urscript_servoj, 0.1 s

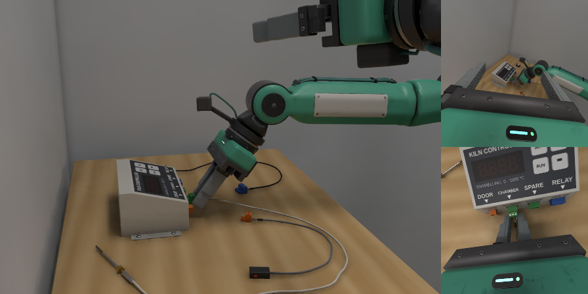R joints 2 -9 7 90 -4 -56 -8, 596 -228 880, 59 0 -81, 0 -100 0, 14. L joints 5 2 -2 115 70 -75 126, 531 55 1190, 36 -91 -18, -93 -37 0, 110. Torso joints 892. Camera 742 557 1225, -22 -93 -30, -97 23 1
servoj([0.0424, -0.1589, 0.1174, 1.5735, -0.0782, -0.9758, -0.1397]) # right
rq_move(222) # right
servoj([0.0949, 0.0315, -0.0372, 2.0107, 1.2246, -1.3046, 2.1961]) # left
rq_move(0) # left
set_torso([0.892])

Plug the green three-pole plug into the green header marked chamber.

servoj([0.0606, -0.1565, 0.1185, 1.5470, -0.0792, -0.9521, -0.1369]) # right
rq_move(255) # right
servoj([0.0982, 0.0312, -0.0376, 2.0055, 1.2242, -1.3046, 2.1962]) # left
